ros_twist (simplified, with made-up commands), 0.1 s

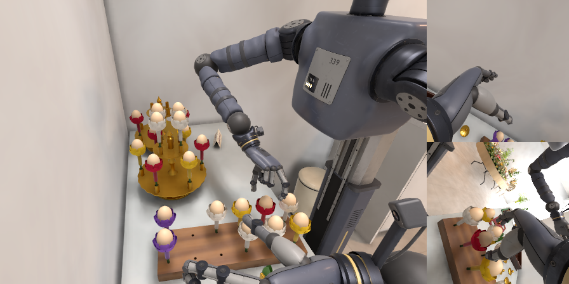R 245 48 192, 12 40 -91, -56 78 28, 78, tips 15 0 125, 24 93 125, 6 93 125, -10 40 66, -21 39 59. L 479 323 407, 54 -83 -16, -84 -53 -10, 96, tips 15 12 123, 21 -106 124, 4 -106 125, -13 -107 122, -28 -104 102. Base. Camera 554 507 691, -24 -81 -53, -96 26 3

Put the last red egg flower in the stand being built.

right_twist: {linear: {x: 0.001, y: 0.001, z: -0.103}, angular: {x: -0.06, y: 0.05, z: -0.08}}
right_gripper: {position: 0.073}
right_thumb: {thumb_x: -0.001, thumb_y: 0.045, thumb_z: 0.000}
right_index: {index_x: 0.000, index_y: -0.052, index_z: 0.000}
right_middle: {middle_x: 0.010, middle_y: -0.052, middle_z: 0.000}
right_ring: {ring_x: 0.000, ring_y: 0.000, ring_z: 0.000}
right_little: {little_x: 0.000, little_y: 0.000, little_z: 0.000}
left_twist: {linear: {x: 0.000, y: 0.000, z: 0.000}, angular: {x: 0.00, y: 0.00, z: 0.00}}
left_gripper: {position: 0.096}
left_thumb: {thumb_x: 0.000, thumb_y: 0.000, thumb_z: 0.000}
left_index: {index_x: 0.000, index_y: 0.000, index_z: 0.000}
left_middle: {middle_x: 0.000, middle_y: 0.000, middle_z: 0.000}
left_ring: {ring_x: 0.000, ring_y: 0.000, ring_z: 0.000}
left_little: {little_x: 0.000, little_y: 0.000, little_z: 0.000}
cmd_vel: {linear: {x: 0.000, y: 0.000}, angular: {z: 0.00}}
